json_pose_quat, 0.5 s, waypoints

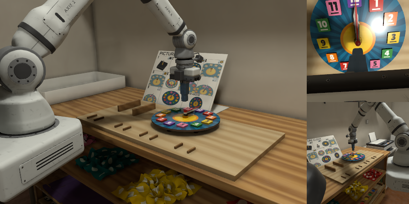R 545 -295 925, 0 -1 -100, -32 -95 0, 0. Base. Camera -443 -612 1201, 88 40 -27, 41 -91 -3
{"arm": {"position": [0.545, -0.295, 0.925], "rotation": [0.002, 0.987, -0.161, 0.003], "gripper": 0.000}, "base": [0.000, 0.000, 0.000]}

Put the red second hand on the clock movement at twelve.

{"arm": {"position": [0.495, -0.277, 0.994], "rotation": [0.003, 0.987, -0.160, 0.005], "gripper": 0.050}}
